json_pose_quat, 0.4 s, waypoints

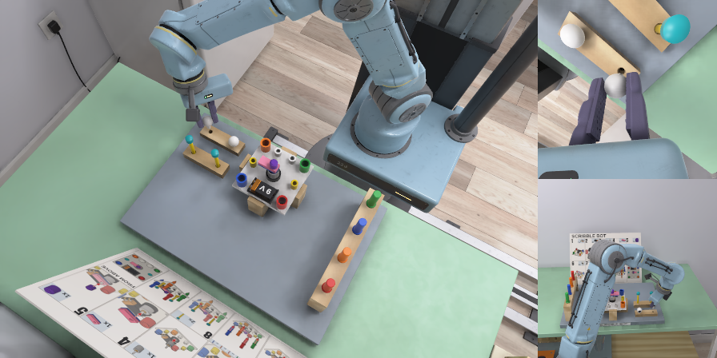R 374 -340 93, 22 27 -94, 79 -61 1, 22. Camera 713 26 852, -35 -20 -91, -51 86 1
{"arm": {"position": [0.374, -0.340, 0.093], "rotation": [0.074, -0.883, -0.435, -0.159], "gripper": 0.022}}

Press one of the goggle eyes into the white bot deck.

{"arm": {"position": [0.372, -0.290, 0.146], "rotation": [0.075, -0.883, -0.435, -0.159], "gripper": 0.000}}
